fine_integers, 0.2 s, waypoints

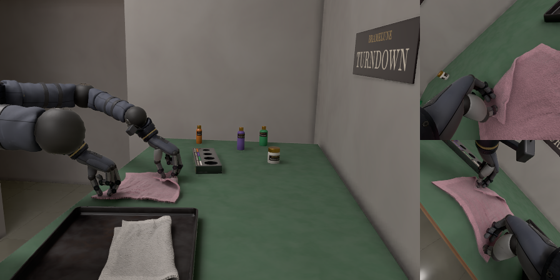R 435 -1 17, 4 1 -100, 100 2 4, 12, tips 15 34 125, 24 61 126, 6 60 125, -10 40 66, -22 39 60. L 634 119 20, 4 -1 -100, -94 33 -4, 13, tips 15 -32 125, 24 -60 125, 6 -60 125, -10 -41 66, -21 -39 60. Base. Camera 532 -1087 404, 19 96 -21, 98 -20 1
43546,-88,1743,21856,22216,538,1182,1464,3384,12461,2423,6113,12584,624,6019,12516,-985,4039,6596,-2160,3908,5986,63350,11937,2026,-17993,25478,-485,1329,1545,-3193,12450,2373,-6027,12532,614,-6017,12463,-1000,-4053,6618,-2137,-3908,5979,0,0,0

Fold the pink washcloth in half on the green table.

43563,-120,1460,21864,22218,489,1334,1559,3187,12522,2320,5988,12572,622,6042,12480,-997,4043,6544,-2102,3873,5927,65844,12468,1924,-17982,25447,-523,1209,1440,-3455,12371,2406,-6048,12544,622,-6169,12528,-1004,-4049,6648,-2096,-3906,5918,-8,0,-2
